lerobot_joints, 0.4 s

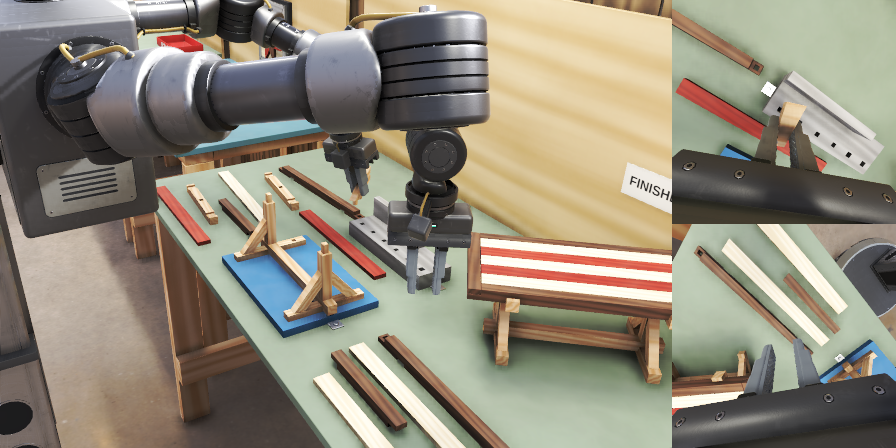R joints 114 55 -125 119 -71 5 93, 441 -389 208, 0 0 -100, -84 55 0, 24. L joints 92 9 -113 76 -62 -7 0, 635 101 123, 26 0 -96, 37 -92 10, 15. Torso joints 821. Base. Camera -66 -1016 714, 44 77 -46, 87 -49 1
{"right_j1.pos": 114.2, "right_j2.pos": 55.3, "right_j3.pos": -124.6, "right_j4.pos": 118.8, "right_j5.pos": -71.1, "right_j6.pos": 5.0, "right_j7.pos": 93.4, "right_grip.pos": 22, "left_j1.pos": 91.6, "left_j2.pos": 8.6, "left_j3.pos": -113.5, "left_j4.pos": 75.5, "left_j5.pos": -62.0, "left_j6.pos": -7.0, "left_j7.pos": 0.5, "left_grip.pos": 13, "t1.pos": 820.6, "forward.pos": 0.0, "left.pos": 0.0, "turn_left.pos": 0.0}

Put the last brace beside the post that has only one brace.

{"right_j1.pos": 114.2, "right_j2.pos": 55.3, "right_j3.pos": -124.6, "right_j4.pos": 118.8, "right_j5.pos": -71.1, "right_j6.pos": 5.0, "right_j7.pos": 93.4, "right_grip.pos": 22, "left_j1.pos": 90.5, "left_j2.pos": 9.5, "left_j3.pos": -108.4, "left_j4.pos": 75.8, "left_j5.pos": -68.3, "left_j6.pos": -5.3, "left_j7.pos": 17.4, "left_grip.pos": 0, "t1.pos": 820.6, "forward.pos": -0.1, "left.pos": 0.0, "turn_left.pos": 0.0}
